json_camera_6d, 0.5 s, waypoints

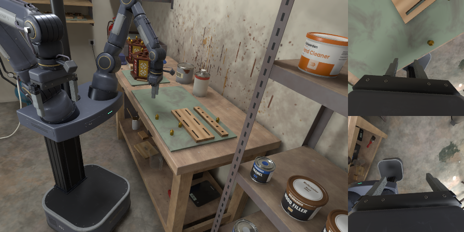R -355 -36 694, -10 85 51, -46 42 -79, 110. L -107 -122 1263, -10 85 51, -25 48 -84, 42. Base. Camera 1546, 10 -85 -51
{"right": {"position": [-0.355, -0.036, 0.694], "rotation": [0.885, 0.310, -0.348, -0.455, 0.419, -0.785], "gripper": 0.110}, "left": {"position": [-0.107, -0.122, 1.263], "rotation": [0.964, 0.213, -0.162, -0.247, 0.478, -0.843], "gripper": 0.042}, "base": [0.000, 0.000, 0.000]}

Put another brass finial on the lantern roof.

{"right": {"position": [-0.355, -0.036, 0.694], "rotation": [0.885, 0.310, -0.348, -0.456, 0.419, -0.785], "gripper": 0.110}, "left": {"position": [-0.089, -0.032, 1.202], "rotation": [0.878, 0.316, -0.360, -0.469, 0.411, -0.782], "gripper": 0.042}, "base": [0.000, 0.000, 0.000]}
